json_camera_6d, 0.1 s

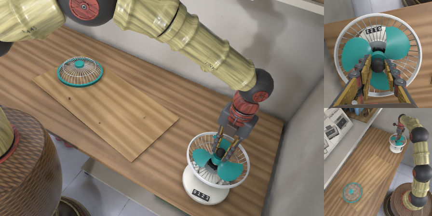R 191 135 808, -12 68 72, -80 -50 34, 28. Camera 866, 12 -68 -72
{"arm": {"position": [0.191, 0.135, 0.808], "rotation": [-0.592, 0.532, -0.605, -0.797, -0.498, 0.341], "gripper": 0.028}}

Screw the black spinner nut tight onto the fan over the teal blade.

{"arm": {"position": [0.190, 0.136, 0.809], "rotation": [-0.892, 0.235, -0.387, -0.433, -0.695, 0.574], "gripper": 0.041}}
